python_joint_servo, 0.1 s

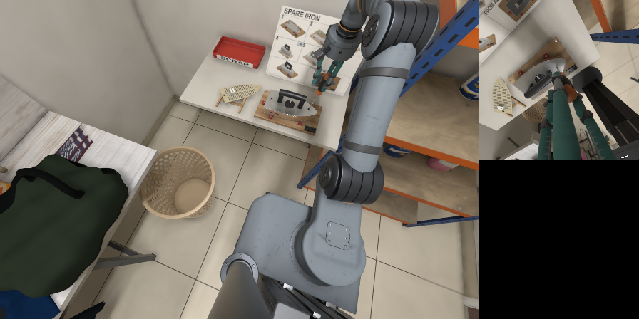R joints -3 -9 41 70 -23 82 -16, 650 104 223, 0 0 -100, 8 -100 0, 38. Torso joints 849. Base. Camera -5 189 810, 37 15 -92, 36 -93 0
arm.servo_j([-0.055, -0.162, 0.717, 1.225, -0.409, 1.425, -0.271])
arm.gripper.move(0.038)
torso.move(0.849)
base.move(0.000, 0.000, 0.000)

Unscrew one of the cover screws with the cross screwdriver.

arm.servo_j([-0.002, -0.234, 0.722, 1.224, -0.402, 1.419, -0.780])
arm.gripper.move(0.024)
